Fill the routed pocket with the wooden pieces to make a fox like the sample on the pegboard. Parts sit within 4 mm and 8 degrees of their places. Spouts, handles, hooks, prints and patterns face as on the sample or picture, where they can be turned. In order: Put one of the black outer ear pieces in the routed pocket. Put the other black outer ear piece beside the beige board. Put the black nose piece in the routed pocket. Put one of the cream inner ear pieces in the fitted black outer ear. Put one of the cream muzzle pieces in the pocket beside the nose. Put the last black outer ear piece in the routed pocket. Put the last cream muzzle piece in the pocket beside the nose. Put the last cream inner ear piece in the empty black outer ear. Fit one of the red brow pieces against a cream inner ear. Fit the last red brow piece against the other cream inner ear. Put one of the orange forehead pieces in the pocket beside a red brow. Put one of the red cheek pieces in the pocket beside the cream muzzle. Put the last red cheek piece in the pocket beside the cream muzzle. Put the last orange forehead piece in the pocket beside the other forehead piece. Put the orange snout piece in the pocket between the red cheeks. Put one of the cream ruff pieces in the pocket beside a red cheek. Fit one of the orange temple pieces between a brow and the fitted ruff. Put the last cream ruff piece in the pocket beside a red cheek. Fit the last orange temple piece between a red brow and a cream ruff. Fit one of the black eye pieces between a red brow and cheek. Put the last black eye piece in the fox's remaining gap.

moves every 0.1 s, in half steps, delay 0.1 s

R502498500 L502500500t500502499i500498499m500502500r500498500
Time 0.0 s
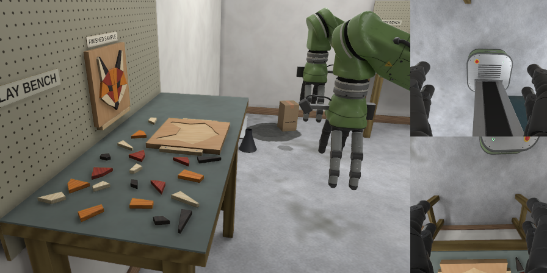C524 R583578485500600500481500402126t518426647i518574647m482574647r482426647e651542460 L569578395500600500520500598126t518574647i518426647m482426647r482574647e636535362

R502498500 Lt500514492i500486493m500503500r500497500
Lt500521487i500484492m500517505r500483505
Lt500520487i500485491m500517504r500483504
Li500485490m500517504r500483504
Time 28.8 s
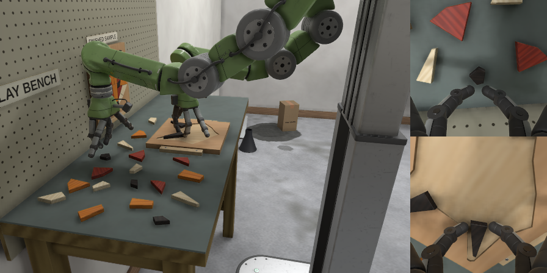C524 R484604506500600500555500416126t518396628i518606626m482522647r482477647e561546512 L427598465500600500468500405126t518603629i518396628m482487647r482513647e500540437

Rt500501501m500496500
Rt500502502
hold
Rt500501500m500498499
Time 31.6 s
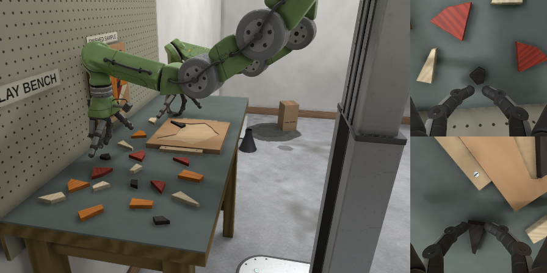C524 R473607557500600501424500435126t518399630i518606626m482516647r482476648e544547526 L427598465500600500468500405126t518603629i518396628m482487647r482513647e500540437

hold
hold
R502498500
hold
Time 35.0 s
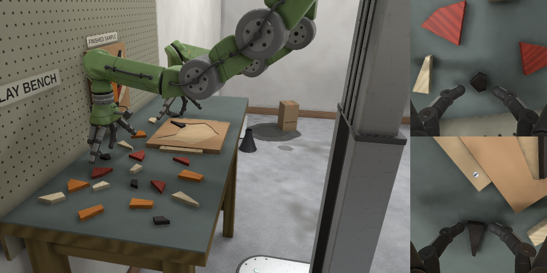C524 R473608557500600501424500435126t518397628i518606626m482521646r482471647e544547526 L428605465500600500462500408126t518599632i518394626m482473647r482528647e500541437

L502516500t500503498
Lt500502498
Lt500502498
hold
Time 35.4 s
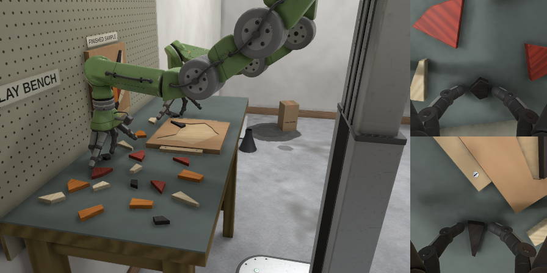C524 R473608557500600501424500435126t518397628i518606626m482521646r482471647e544547526 L428608466500600500461500408126t518604628i518394626m482473647r482528647e500541437

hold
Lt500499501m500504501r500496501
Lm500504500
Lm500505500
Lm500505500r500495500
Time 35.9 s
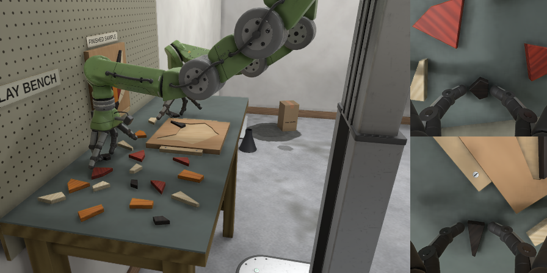C524 R473608557500600501424500435126t518397628i518606626m482521646r482471647e544547526 L428608466500600500461500408126t518603628i518394626m482476647r482525647e500541437

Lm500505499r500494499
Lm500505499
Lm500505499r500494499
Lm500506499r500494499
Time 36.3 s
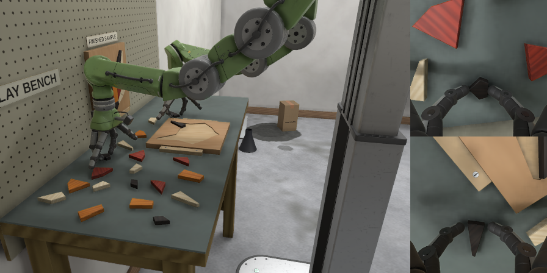C524 R473608557500600501424500435126t518397628i518606626m482521646r482471647e544547526 L428608466500600500461500408126t518603629i518394626m482479647r482521647e500541437

Lr500493498
Lt500501499m500507498
Lr500493498
hold
R502496498
R502486498 L502488498
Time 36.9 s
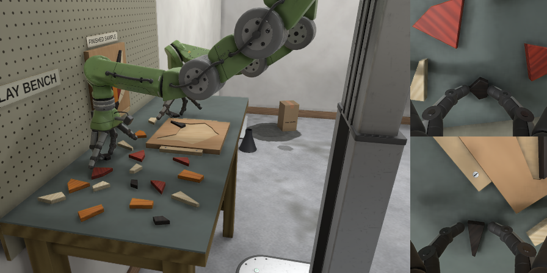C524 R473608557500600501424500435126t518397628i518606626m482521646r482471647e544547526 L428608466500600500461500408126t518604628i518394626m482479647r482521647e500541437

R502474500500498500500 L504476499
R503460503500490500500 L509460502500504502500
R506452507500476500500 L523452509500510500500
R510454516500450500500 L557454524500528500500
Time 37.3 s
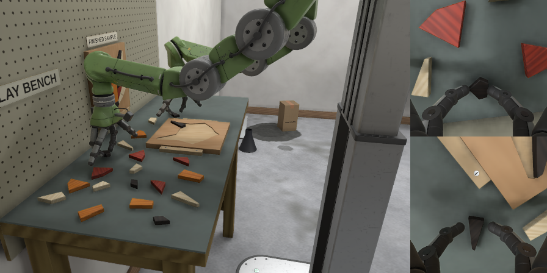C524 R473603557500600501426500433126t518397628i518606626m482521646r482471647e544546526 L429604466500600500461500408126t518604628i518394626m482479647r482521647e501542437

R516464525500426498500 L595464540500546500500
R518474533500406498500 L625478554500560500500
R520484534500396500500 L634486560500566498500
R518492535500394500500 L634494560498566498500
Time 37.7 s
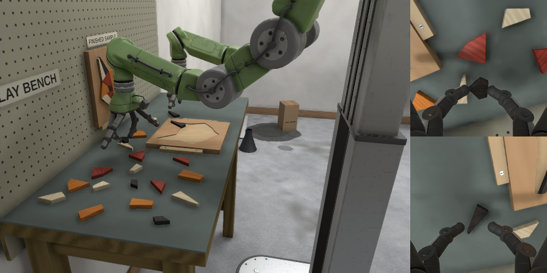C524 R475596562500600500465500406126t518397628i518606626m482521646r482471647e544542528 L445596473499600501436500423126t518604628i518394626m482479647r482521647e513548437

R518496535502394500500 L630498559500564498500
R516498535502396500500 L628502557500564498500
R518498533502396500500 L628504557500564498500
R518498533500396500500 L628504557500562498500
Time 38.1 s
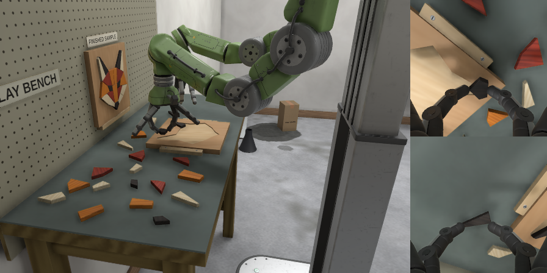C524 R478595570500600500538500408126t518397628i518606626m482521646r482471647e545539531 L472595486499600500409499459126t518604628i518394626m482479647r482521647e529553437

R518498535500396500500 L627504555499562496500
R518498535502396500500 L616506550500556498500
R518500535502396500500 L600506543502550498500
R518502533500396500500 L575504532502536498500
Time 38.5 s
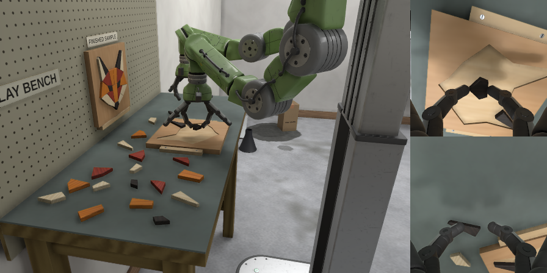C524 R482595577500600500591500458126t518397628i518606626m482521646r482471647e545536533 L497596497499600499400499500126t518604628i518394626m482479647r482521647e540554436

R516502533500398500500 L550504520502524498500
R515500529500406502500 L525502509500512498500
R514500526502418502500
R510500518502440500500
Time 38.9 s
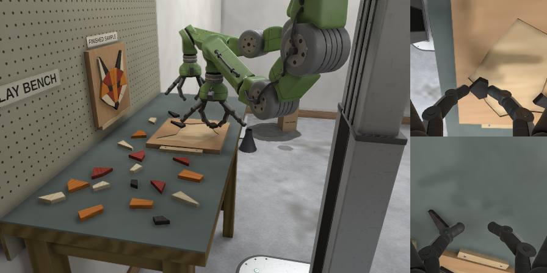C524 R485596585500600499596500527126t518397628i518606626m482521646r482471647e545533537 L508597502500600500402500520126t518604628i518394626m482479647r482521647e543555436

R508500510502460500500 L502498498502500500500
R505498503500480500500
R504500499
hold
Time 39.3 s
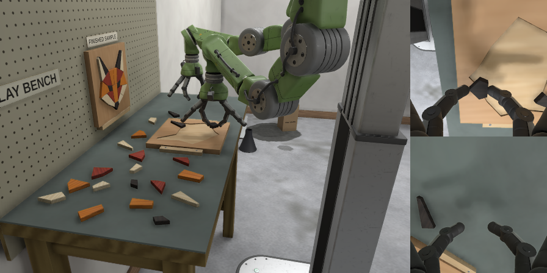C524 R487596588500600500583500556126t518397628i518606626m482521646r482471647e546532538 L508597502500600500402500520126t518604628i518394626m482479647r482521647e543554436

Re498482500 Le498502500
hold
hold
hold
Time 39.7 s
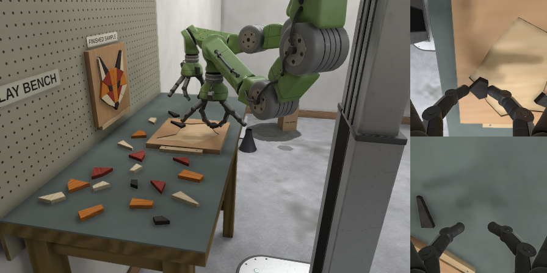C524 R486596588500600500583500556126t518397628i518606626m482521646r482471647e545529538 L508597502500600500402500520126t518604628i518394626m482479647r482521647e543555436

hold
hold
L499500496
R501496496
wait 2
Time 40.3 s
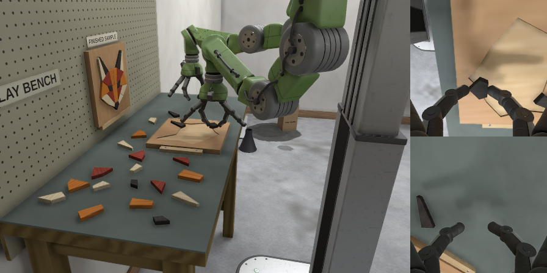C524 R486596587500600500583500556126t518397628i518606626m482521646r482471647e545529538 L508597502500600500402500520126t518604628i518394626m482479647r482521647e543555436

hold
L503510497
L503518497
L502522498
L502520498
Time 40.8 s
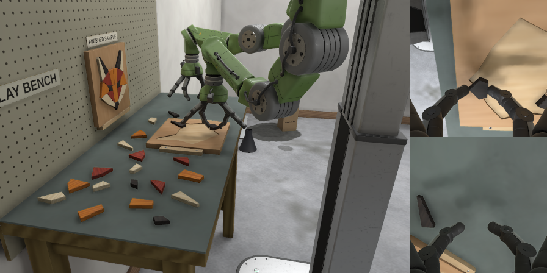C524 R486596587500600500583500556126t518397628i518606626m482521646r482471647e545529538 L508599502500600500402500520126t518604628i518394626m482479647r482521647e543555436

L502518498
L502514498
L502508498
L505504497
